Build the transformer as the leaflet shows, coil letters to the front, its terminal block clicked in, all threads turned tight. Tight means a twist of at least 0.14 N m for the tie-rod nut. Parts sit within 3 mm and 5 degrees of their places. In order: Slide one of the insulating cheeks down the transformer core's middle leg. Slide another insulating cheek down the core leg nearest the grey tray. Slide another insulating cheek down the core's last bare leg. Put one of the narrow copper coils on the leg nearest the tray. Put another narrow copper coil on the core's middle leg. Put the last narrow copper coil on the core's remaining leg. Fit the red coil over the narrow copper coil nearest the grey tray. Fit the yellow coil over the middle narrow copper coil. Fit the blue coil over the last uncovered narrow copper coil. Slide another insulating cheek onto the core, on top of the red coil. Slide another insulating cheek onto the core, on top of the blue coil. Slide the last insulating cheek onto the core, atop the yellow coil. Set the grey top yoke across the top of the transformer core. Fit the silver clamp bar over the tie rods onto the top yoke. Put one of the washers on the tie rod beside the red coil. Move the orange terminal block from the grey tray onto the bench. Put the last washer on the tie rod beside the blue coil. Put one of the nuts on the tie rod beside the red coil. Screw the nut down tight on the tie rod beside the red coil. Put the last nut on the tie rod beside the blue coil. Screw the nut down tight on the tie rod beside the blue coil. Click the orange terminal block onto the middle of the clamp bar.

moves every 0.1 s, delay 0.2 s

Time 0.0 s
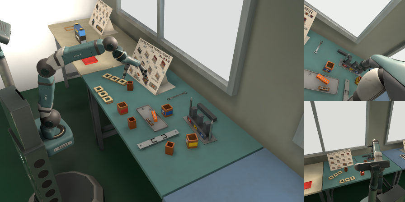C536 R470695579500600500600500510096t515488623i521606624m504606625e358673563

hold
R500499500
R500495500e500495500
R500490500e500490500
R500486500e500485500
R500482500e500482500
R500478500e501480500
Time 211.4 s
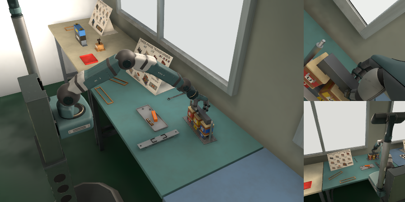C536 R567750569507599486592499538026t514526624i523568625m506568626e463653548

Rt500493500i500508500m500506500
Rt501496500i500502500m500502500
hold
hold
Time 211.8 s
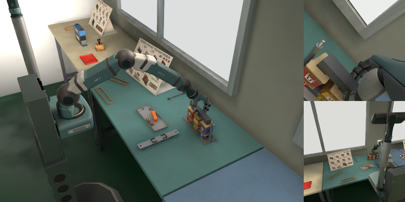C536 R567750569507599486592499538039t514521624i523575625m506574626e463653548

hold
Ri501500500
hold
R500501500
R501501500
hold
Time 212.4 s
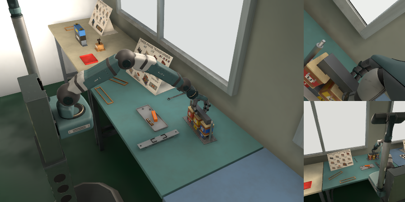C536 R566750569507599486592499538039t515520624i524574625m506574626e463653548

hold
hold
R498487496502503500500t500488500i500512500m500512500
R494476490505508500500t500487500i500513500m500513500
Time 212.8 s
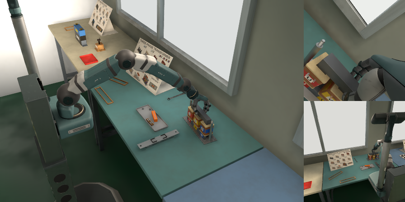C536 R567750569507599486592499538039t515520624i524574625m506574626e463653548

R485476485509513500500
R476486481512518500500
R467498480516522500500
R459510480518524500500
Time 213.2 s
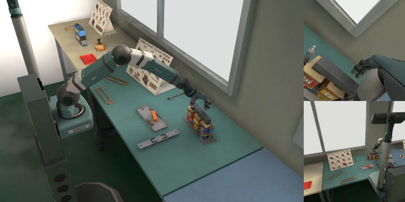C536 R562742565506600495597496524063t515508624i524586625m506586626e459646545

R454523481519524499500
R453532483519524499500
R454536485518523500500
R457536486517520500500
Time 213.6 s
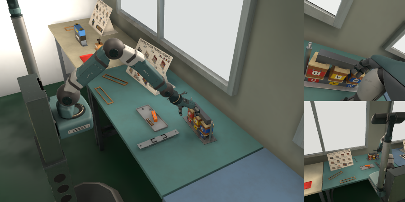C536 R544749558510598520599493487065t515507624i524587625m506587625e451636541

R463534489513515500500
R470530492508510500500
R478525494505506500500
R485520496
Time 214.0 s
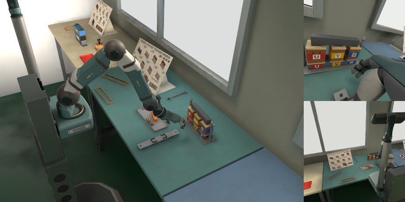C536 R527763553518591538592498460065t515507624i524587625m506587625e452637539

R492512498
hold
hold
hold
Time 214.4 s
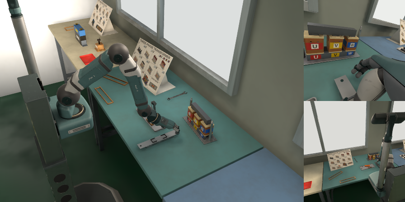C536 R522770552520590540590499456065t515507624i524587625m506587625e456641539

R500510500501501500500
R499520500
R500523500501501500500
R501518500
R500510500
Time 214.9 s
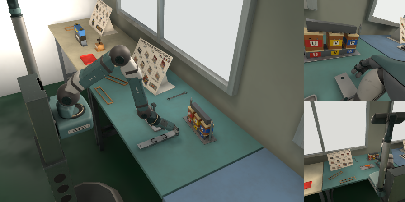C536 R521776552520589540589500455065t515507624i524587625m506587625e460647539

hold
hold
R500500500494494503500t500501500i500499500
R501499501489488505500t500508500i499496500m500497499
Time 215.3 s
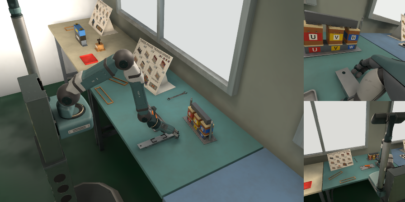C536 R522779552520589541589500455065t515507624i524587625m506587625e462649539

R502499502487485505500t501517499i499491500m500492499
R502499503486484504500t501526497i499487500m500488498
R502499503486483503500t500520498m500492499
R502499504487482503500t498512499i500489500
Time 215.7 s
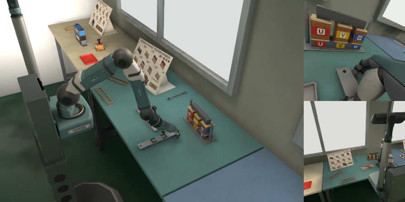C536 R521779552510595531595500468058t516511624i523585625m506583625e461647539

R501500504487482502500t496500500i501494500m500503501
R500500504487482501500t497497500i501496500m500504501
R500500504487482500500t497497500m500504501
R500500505487482499500i501497500m500503501
